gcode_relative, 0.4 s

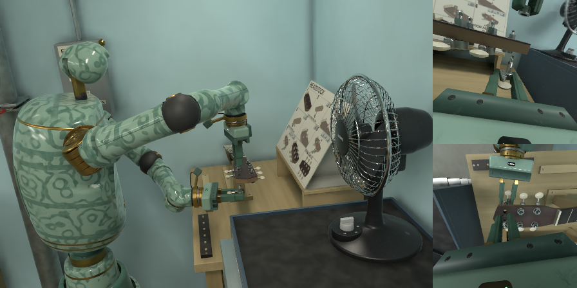R 514 -218 249, -1 -1 -100, 4 100 -1, 12. L 514 -215 131, 93 -37 2, -37 -93 0, 24. Base. Camera 124 -1350 735, 26 91 -33, 95 -30 -9

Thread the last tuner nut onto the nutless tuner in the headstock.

T1 G91 G1 X0.0 Y0.0 Z0.0 A0.0 B0.0 C0.0 S0.0
T2 G91 G1 X0.5 Y-0.3 Z4.4 A0.0 B0.0 C0.0 S0.0
